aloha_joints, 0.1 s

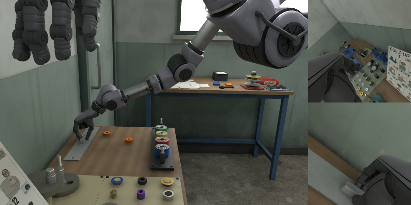R joints 15 26 50 13 -31 21, 504 -572 23, 3 -2 -100, 87 -48 4, 10, tips 14 35 124, 22 60 125, 5 60 125, -11 41 60, -27 38 56. L joints 59 -7 79 144 110 -146, 679 185 465, 0 0 -100, -65 -76 0, 96, tips 15 12 123, 26 -105 124, 5 -106 125, -16 -106 122, -40 -102 103. Torso joints 603. Base. Camera 731 492 484, -45 -85 -27, -88 47 2
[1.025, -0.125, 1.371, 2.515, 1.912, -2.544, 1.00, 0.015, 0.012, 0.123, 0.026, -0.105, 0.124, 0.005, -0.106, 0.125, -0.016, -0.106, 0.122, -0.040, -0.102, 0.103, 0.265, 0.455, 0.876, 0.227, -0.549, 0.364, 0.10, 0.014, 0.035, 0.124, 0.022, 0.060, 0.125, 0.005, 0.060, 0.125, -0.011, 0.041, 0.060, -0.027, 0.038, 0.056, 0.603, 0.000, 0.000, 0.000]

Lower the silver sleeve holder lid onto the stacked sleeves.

[1.025, -0.126, 1.371, 2.515, 1.912, -2.544, 1.00, 0.015, 0.012, 0.123, 0.026, -0.105, 0.124, 0.005, -0.106, 0.125, -0.016, -0.106, 0.122, -0.040, -0.102, 0.103, 0.262, 0.456, 0.882, 0.228, -0.553, 0.366, 0.00, 0.020, 0.072, 0.104, 0.020, 0.040, 0.116, 0.005, 0.040, 0.115, -0.011, 0.042, 0.057, -0.027, 0.039, 0.053, 0.603, 0.000, 0.000, 0.000]
